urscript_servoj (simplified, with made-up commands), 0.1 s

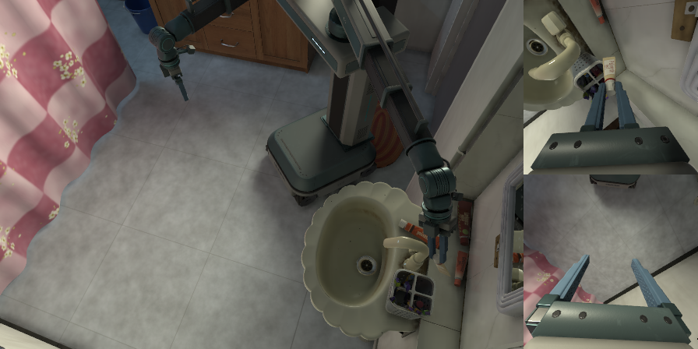R joints -17 107 126 0 -90 17, 656 15 1086, 0 0 -100, 0 100 0, 80. L joints 75 145 145 -4 -59 -54, 247 960 1120, 7 52 -85, -36 81 46, 17. Torso joints 835. Camera 730 1075 2167, -15 -47 -87, -90 43 -8
right: servoj([-0.2951, 0.107, 0.126, -0.0002, -1.5722, 0.2951])
right: rq_move(0)
left: servoj([1.3081, 0.145, 0.145, -0.0759, -1.0268, -0.9408])
left: rq_move(200)
set_torso([0.835])

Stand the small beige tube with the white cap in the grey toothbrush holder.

left: servoj([1.3406, 0.162, 0.162, 0.0835, -1.0628, -0.8128])
left: rq_move(218)
